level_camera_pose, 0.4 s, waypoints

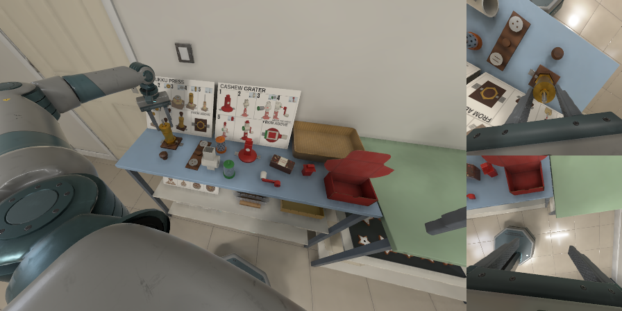R 498 362 64, 0 100 0, 88 0 -48, 128. L -354 516 630, 0 100 0, -88 0 -47, 55. Base. Head 29 50. Camera 644, 0 77 64, 100 0 0
R625590266500600500588500452128 L412629408500600500412500453055 B500500500 E500500

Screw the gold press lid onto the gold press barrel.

L412629408500600500407500538053 B500500499
